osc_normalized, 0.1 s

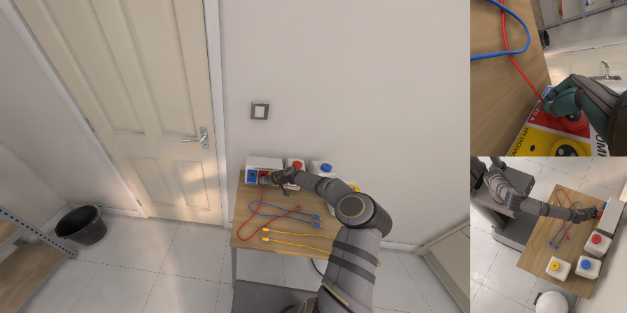R 618 93 46, 52 1 -86, -1 100 0, 0, tips 15 34 104, 14 48 107, 6 38 53. Base. Camera 24 170 698, 78 10 -62, 13 -99 0

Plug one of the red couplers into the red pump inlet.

[-0.016, 0.012, -0.001, 0.000, 0.000, 0.000, 1.00, 0.000, 0.000, 0.000, 0.000, 0.000, 0.000, 0.000, 0.000, 0.000, 0.000, 0.000, 0.000]
